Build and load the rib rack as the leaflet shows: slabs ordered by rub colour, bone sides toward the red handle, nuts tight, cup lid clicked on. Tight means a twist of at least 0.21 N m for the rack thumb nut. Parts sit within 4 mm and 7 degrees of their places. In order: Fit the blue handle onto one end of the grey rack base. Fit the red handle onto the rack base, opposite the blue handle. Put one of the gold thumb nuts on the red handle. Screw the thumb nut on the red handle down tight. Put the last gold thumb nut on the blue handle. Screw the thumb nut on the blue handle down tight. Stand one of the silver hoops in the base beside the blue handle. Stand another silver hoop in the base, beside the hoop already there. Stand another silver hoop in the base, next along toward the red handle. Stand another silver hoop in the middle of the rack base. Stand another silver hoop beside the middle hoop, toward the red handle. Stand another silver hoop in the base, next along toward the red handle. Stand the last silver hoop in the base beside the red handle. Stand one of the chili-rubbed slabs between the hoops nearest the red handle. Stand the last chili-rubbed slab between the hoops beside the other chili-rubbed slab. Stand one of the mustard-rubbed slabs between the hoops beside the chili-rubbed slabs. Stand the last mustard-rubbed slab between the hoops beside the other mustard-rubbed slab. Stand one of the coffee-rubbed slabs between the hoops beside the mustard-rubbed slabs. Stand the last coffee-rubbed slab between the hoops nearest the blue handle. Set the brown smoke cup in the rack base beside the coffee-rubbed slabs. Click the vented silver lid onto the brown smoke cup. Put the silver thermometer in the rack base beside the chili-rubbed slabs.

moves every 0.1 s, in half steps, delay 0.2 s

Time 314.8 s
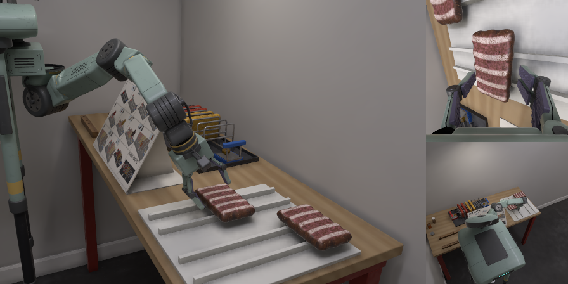C519 R505608468544587523424550459080e435539532

R516520510
R514516510501500502460
R511508505501500502460
R506504501500500500460
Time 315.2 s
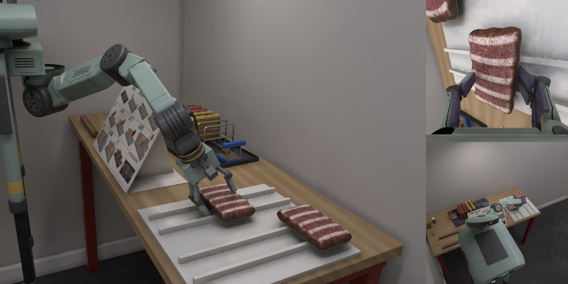C519 R509613470544587523424550459080e437542532

R502500500500500498460
R500500502500500500490
R500502500500500502490
R500506502500500502490
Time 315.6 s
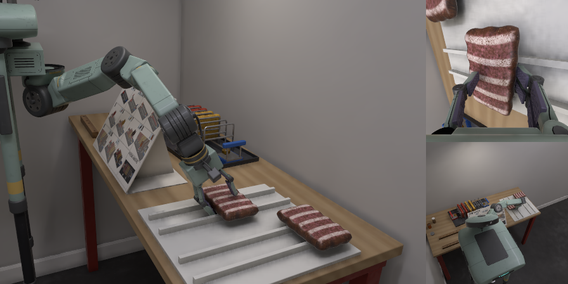C519 R510613470545586524424551460064e437543531

R500506500500500502490
R500506502499500504490
R501508502497500503490
R501512502497500503490
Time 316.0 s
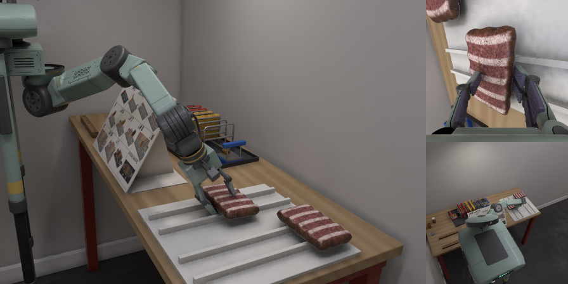C519 R510613470546586524424552460056e436542531

R500514502499500506490
R501514502498500508490
R501518502496500507490
R501518502496500507490
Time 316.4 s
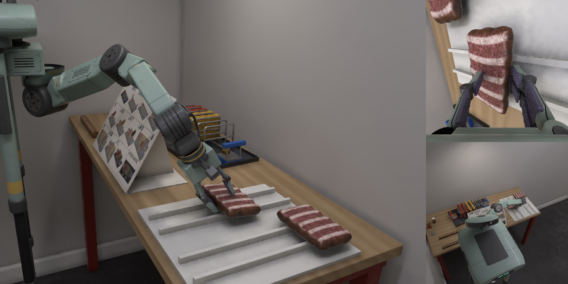C519 R510612470547585525425553461051e436542531

R501518502498500508490
hold
hold
R501514502
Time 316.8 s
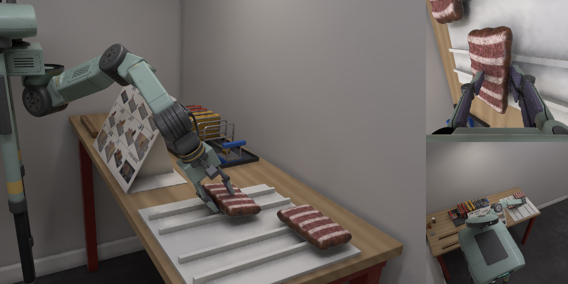C519 R510611470548584525425554461049e436541531

R501510502
R501506502e514514512
R502504500498500508490e514516512
R502502500499500506490e510512511
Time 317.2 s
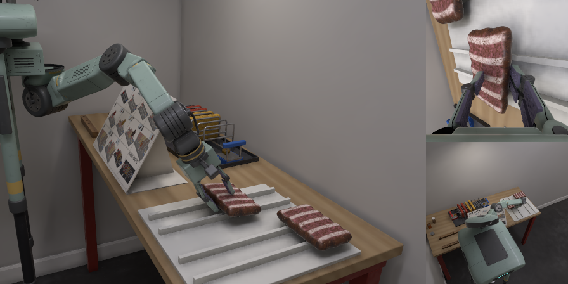C519 R510611470547585524425553461048e437542532

R500498500499500506490e508510508
R500494500499500506490e506508508
R500490500499500506490e502504507
R498482500499500504490e502502509
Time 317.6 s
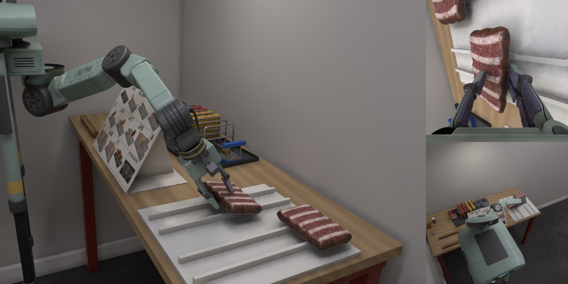C519 R510609470546585524425552461042e438543533

R498480500499500504490e504504507
R498470500500500502490e504502507
R498458500500500502490e502500507
R498454500500500502490e503502505
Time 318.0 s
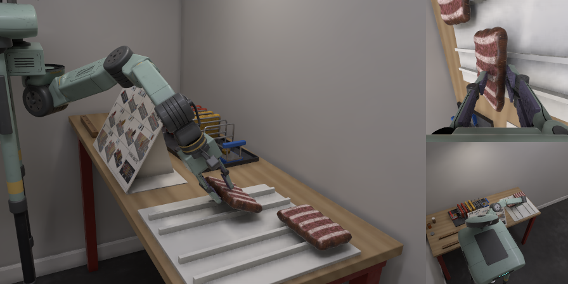C519 R510605470546585525425552460034e438543534

R500452500500500500490e501502502
R502448500500500498500e500498500
R500444502500498498500e495492495
R499424512498484501500
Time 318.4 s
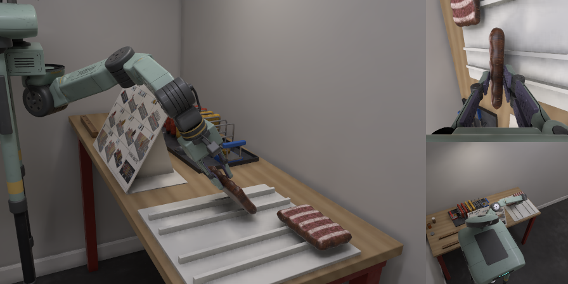C519 R510594470546585525424552461025e439543535

R496408524494470507492
R494410550492460508500
R493426577491456510500
R494444597491452510500
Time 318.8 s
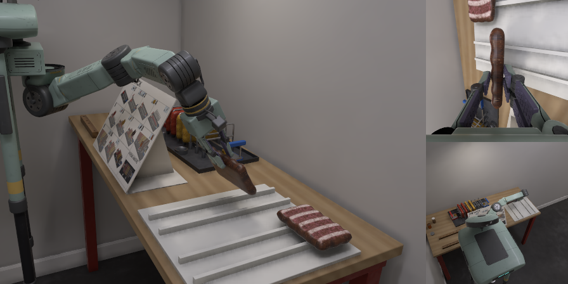C519 R509579474539588528429548448025e435540531

R494462606489454510500
R493474612490456508500
R492480613490460508500
R492484613490462506500
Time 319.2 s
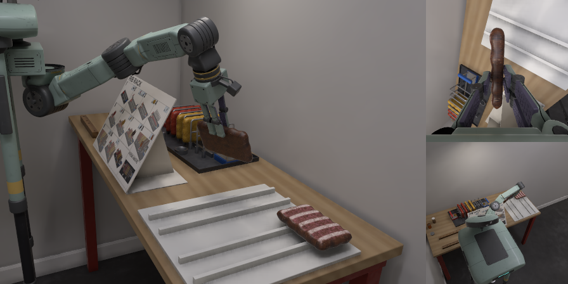C519 R508569494522592531448538424025e438534544

R492484615488460505500
R490484615488460505500
R492484613488460505500e497494602
R492486613489462503500e495500600
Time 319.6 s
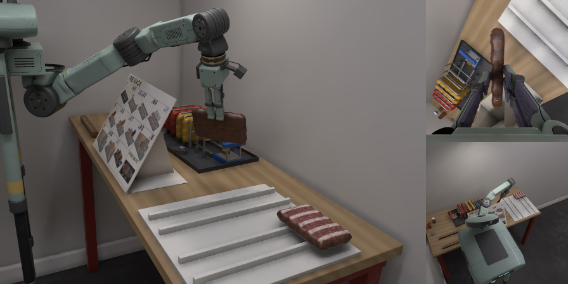C519 R506565518509596527471529409025e439529567

R492486613487462503500e490498598
R493484612487462501500e481496592
R493484612490462500500e476496589
R493484612490462500500
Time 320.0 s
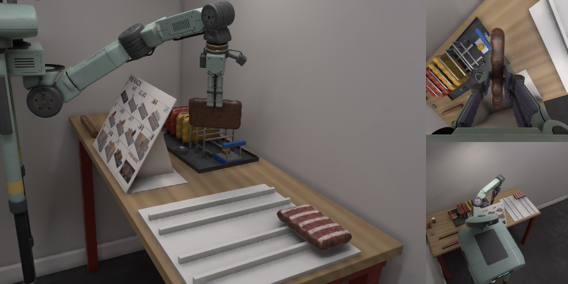C519 R505562542501598519497519402025e437528588

R493484612488462499500
R493484612486460499500
R493486610488460497500
R494496606489460495500
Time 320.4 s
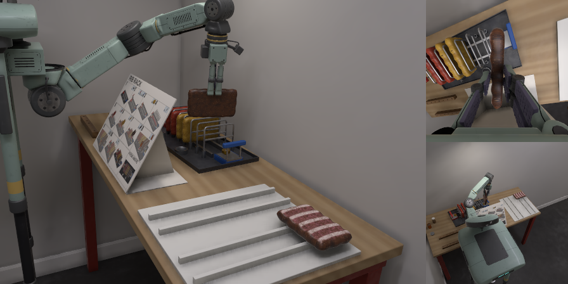C519 R503560566498600509525510404025e430528605

R494510599489462495500e469526575
R496532575493474496500e481540565
R498546541e489532543
R500534515e495516519
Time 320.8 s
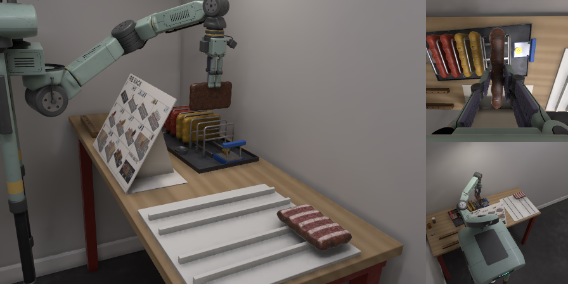C519 R502562589500600500552500415025e423532620

Re499504504
hold
R498496500
R498500500
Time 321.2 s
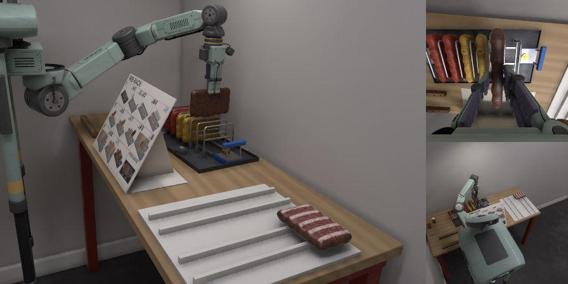C519 R502566591500600500553500415025e423534623

R500518500
R500542500
R500564500
R500576500
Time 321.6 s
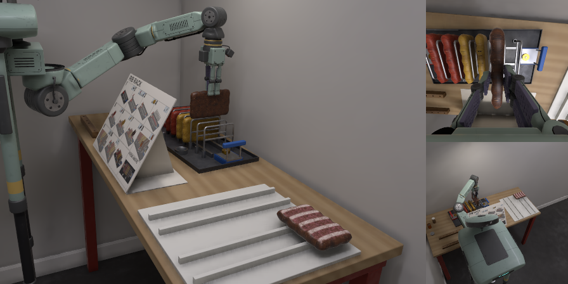C519 R502571591500600500553500415025e422536625

R500574500
R498564500
R498546500
R498530500
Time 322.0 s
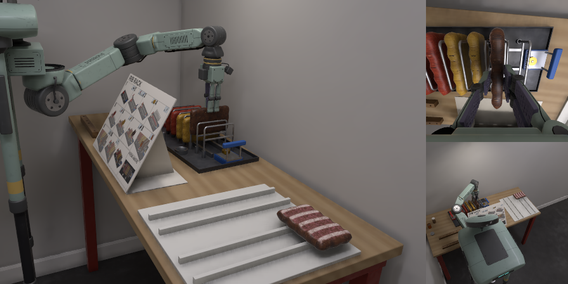C519 R502587591500600500552500415025e422542629

R500512500
hold
hold
hold
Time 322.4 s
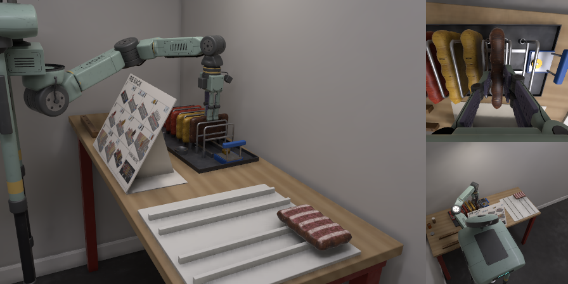C519 R502591591500600500553500415025e422544630

R500498500500500500510
hold
hold
hold
hold
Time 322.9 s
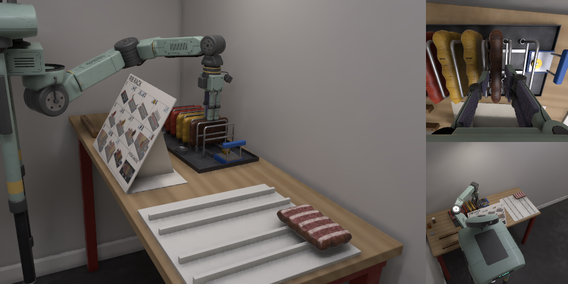C519 R502591591500600500553500415035e422544630

R498502500500500500490
hold
R500500500
hold
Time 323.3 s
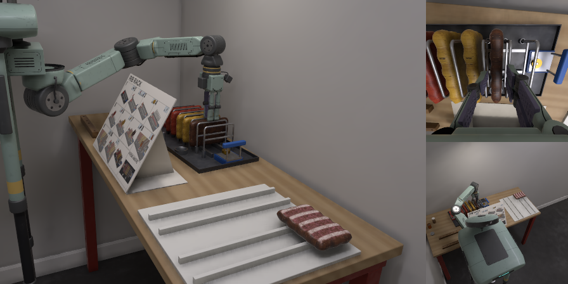C519 R502591591500600500553500415026e422544631

hold
hold
R500466500
R500432500
R500416500
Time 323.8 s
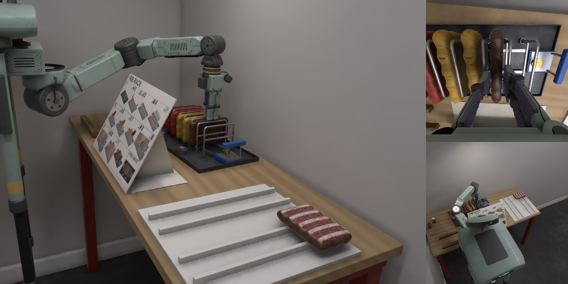C519 R502591591500600500553500415025e422543630

R500430500
R500460502
R500486500
hold
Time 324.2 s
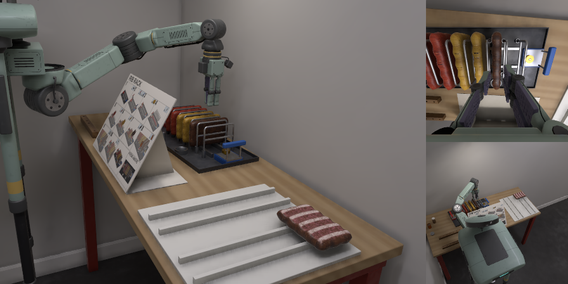C519 R502575591500600500552500415025e422537626

hold
hold
hold
hold
R502502500
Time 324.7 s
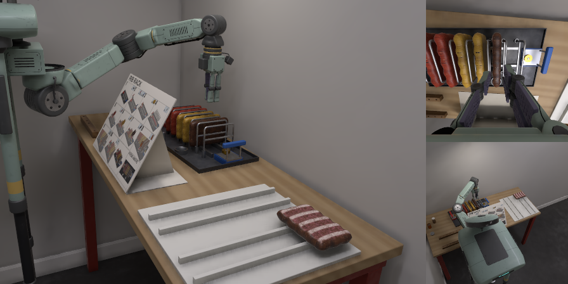C519 R502575591500600500553500415025e422537626

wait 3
B500499500
B499496500
B497492500
B495487500
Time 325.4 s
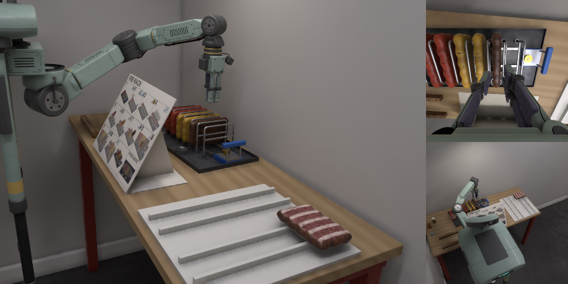C519 R502575591500600500553500415025e422537625

B493483500
B492480500
B491476500
B489472500
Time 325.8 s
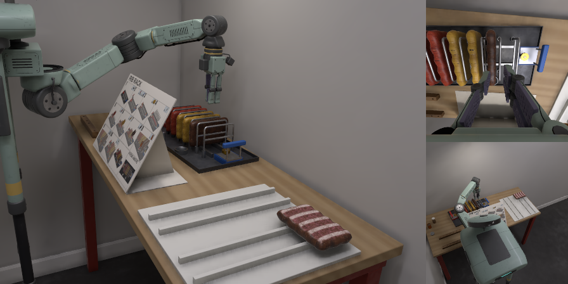C519 R503575585500600500553500415025e423537618

B488469500
B487466501
B486463501
R500500500 B485461500
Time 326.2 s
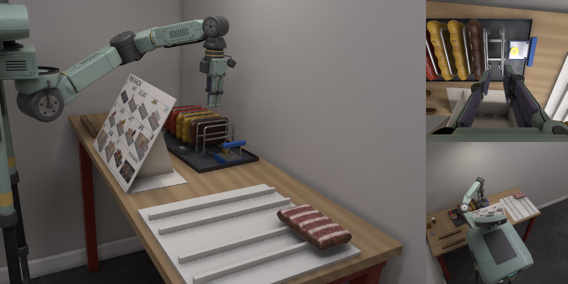C519 R504575572500600500553500415025e424537604

B484458500
B484458500
B483456500
B483455500
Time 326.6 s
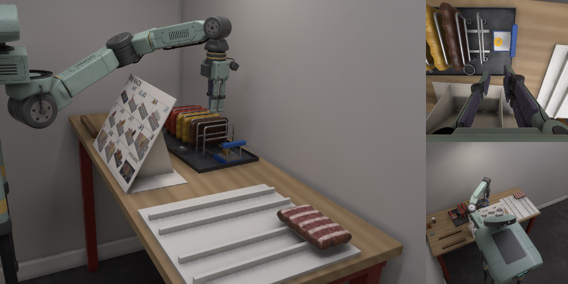C519 R505575551500600500553500415025e425537586

B482454501
B483455501
B483456500
B483456500
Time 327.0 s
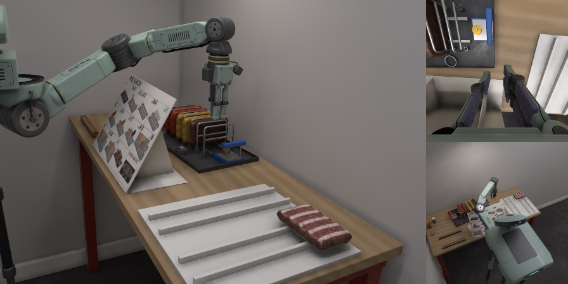C519 R507575533500600500553500415025e427537566

B483457500
B484458500
B486461500
B486463501
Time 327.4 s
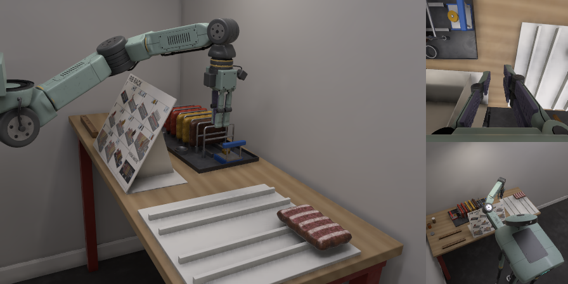C519 R508575511500600500553500415025e428537546

B487467500
B488469500
B489471500
B491475500
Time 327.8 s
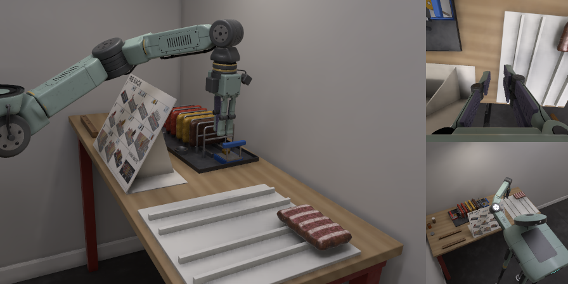C519 R509575498500600500553500415025e430537531

B492480500
B494483500
B495487500
B497492500
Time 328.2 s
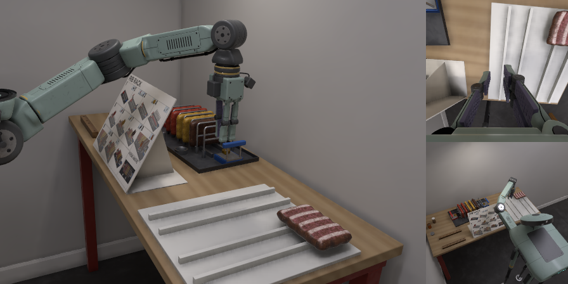C519 R510575487500600500553500415025e430537521

B498496500
hold
hold
R523516475507526504508
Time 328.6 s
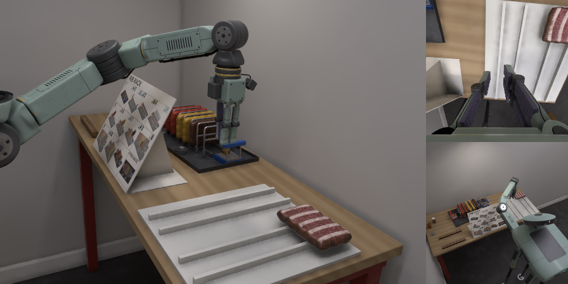C519 R511575484500600500553500415025e431537518

R547532452517554506518
R564544434523572508500
R570546429526578504525
R572546430525580500500
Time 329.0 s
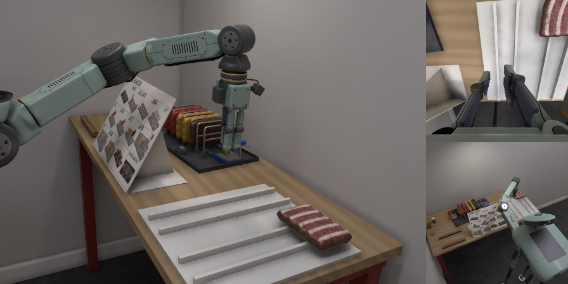C519 R517579478498600508530508405032e441540507

R575548426526582496519
R574548428525580492500
R575548426526582488511
R574546428523582483500
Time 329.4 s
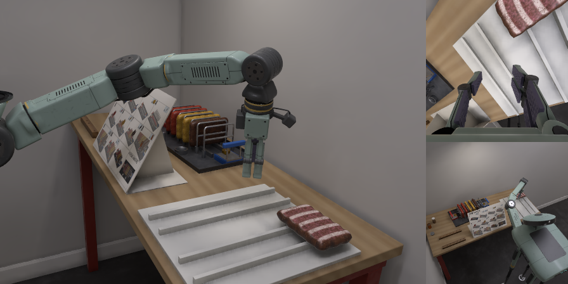C519 R532589462506597525473526407063e452545490

R572544428519580482514
R569540431515574481500
R556534442511562482500
R534520465505538489500
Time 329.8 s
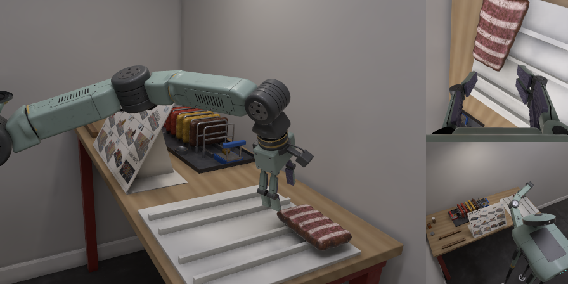C519 R548599447532590529431543441079e456550483

R511506488501514494500
hold
hold
R509516504
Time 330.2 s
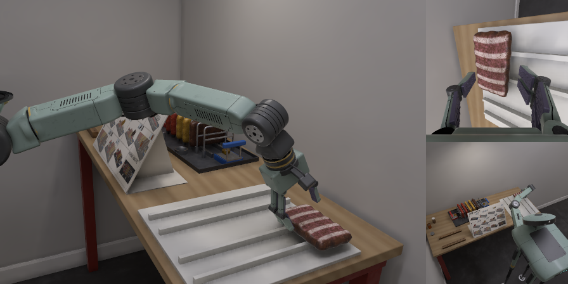C519 R553602441544587523423550460080e456552483

R518532509
R524540512
R522536512
R518530511
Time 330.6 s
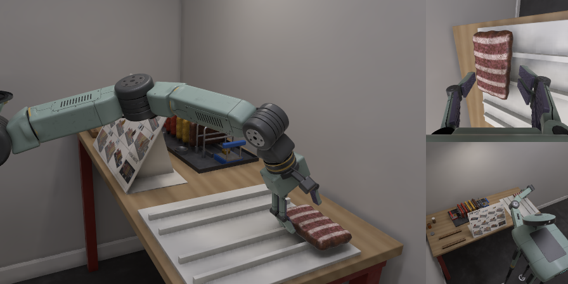C519 R556606442544587523423550460080e457555483

R516522510
R516518508
R515516508
R509508504
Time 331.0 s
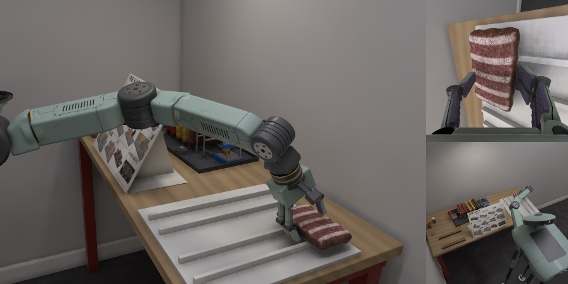C519 R560612445544587523423550459080e458559481

R503502503
hold
R500500500500502500460
R500500500500502500460
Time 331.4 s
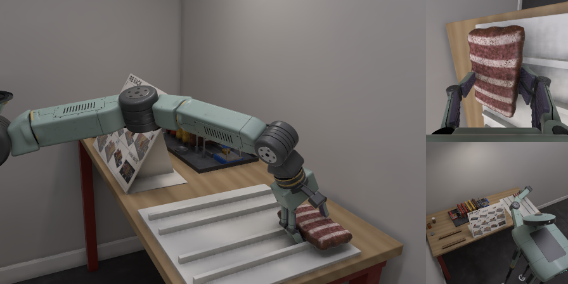C519 R561614445544587523423550460080e459559481

R500500500500500500460
R500500500500500500460
R500500500500500500460
R502502500500500500490
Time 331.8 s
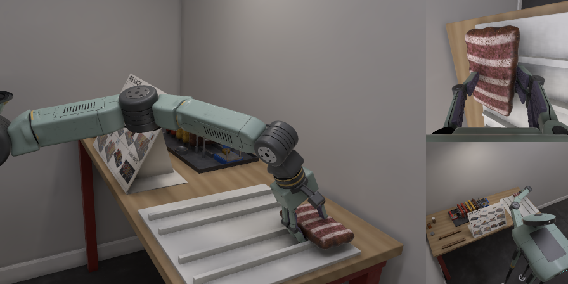C519 R561614445545586523423550460065e458559481

R502506500500500502460
R500508500499500504490
R500508500499500504490
R500510500497500505490
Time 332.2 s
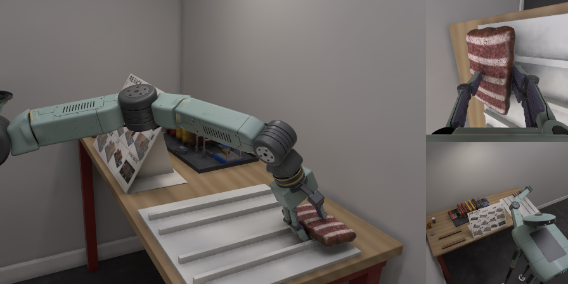C519 R561613445546585524424552461056e458559481

R500514502497500505490
R500516502497500505490
R500516502498500508490
R501518502498500508490
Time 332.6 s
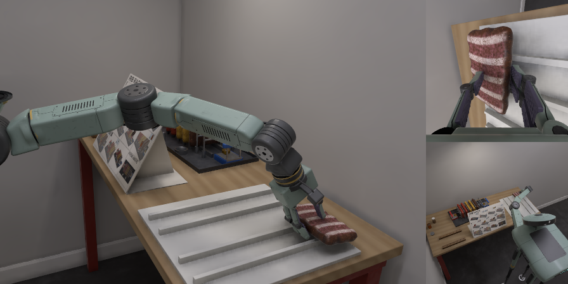C519 R561611445547585524425553461049e458558482

R501520502496500507490
R500520502496500507490
hold
hold
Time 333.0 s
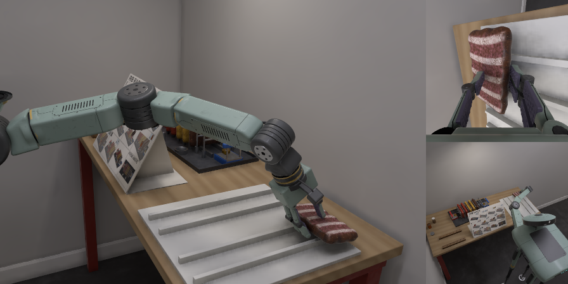C519 R561611445548584524425554461047e458558482

R500516502
R500512502
R500508500
R500504500498500508490
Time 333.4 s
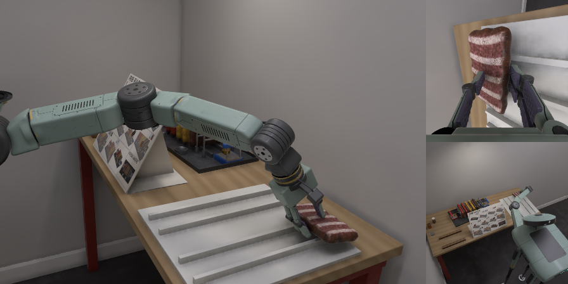C519 R562611445548585524425553461046e458558482

R498502500
R498500500497500505490
R498494500497500505490
R499490498497500505490
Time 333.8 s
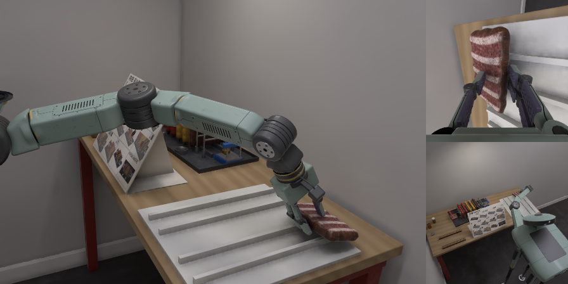C519 R562609445547585524425553461041e458557481

R499486498499500504490
R497480497500500502490
R495468497500500502490
R495458497500500502486
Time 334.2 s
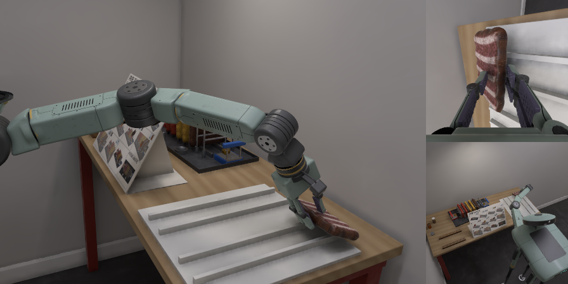C519 R562605446547585524425553461033e458556481

R497452497
R499448498500500500500
R500446500500500498500
R498442500500498498500
